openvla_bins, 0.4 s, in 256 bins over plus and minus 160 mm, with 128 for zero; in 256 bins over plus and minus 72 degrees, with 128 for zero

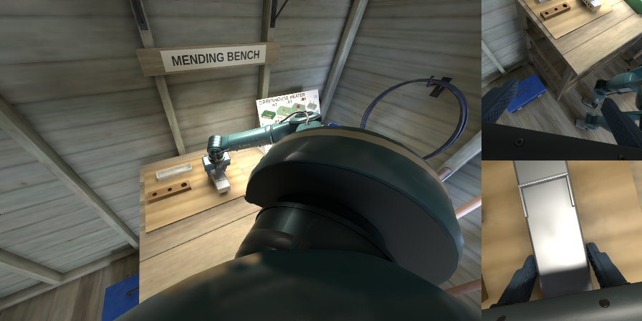R -115 50 757, -13 49 86, 93 -25 28, 64. L -425 241 76, 23 12 97, 93 26 -26, 110. Base. Head -57 41. Camera 577, 0 -75 -66

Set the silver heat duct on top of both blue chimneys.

128 128 128 128 128 128 109 128 128 128 128 128 128 255 128 128 128 128 128
